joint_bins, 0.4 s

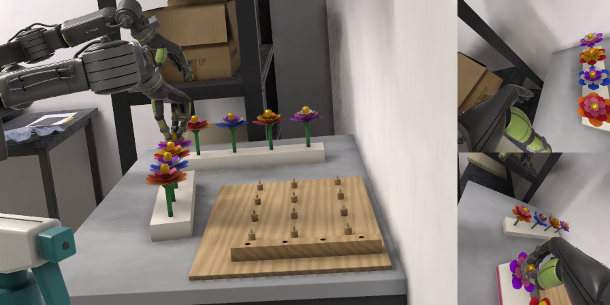R joints 106 62 -104 122 66 -63 55, 473 -219 146, 1 0 -100, 98 20 1, 11, tips 15 33 125, 24 59 125, 6 60 125, -10 41 61, -21 40 55. L joints 99 12 -82 64 -115 79 -128, 646 36 236, 0 0 -100, -100 0 0, 96, tips 15 12 123, 21 -106 124, 4 -106 125, -13 -107 122, -28 -104 102. Torso joints 379. Base. Camera -356 -1619 482, 56 79 -24, 80 -59 -10

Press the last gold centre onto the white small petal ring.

131 128 131 128 133 125 126 54 128 121 129 129 134 129 128 134 129 128 128 128 128 128 128 128 128 128 129 128 128 128 255 128 128 128 128 128 128 128 128 128 128 128 128 128 128 128 128 128 128 128
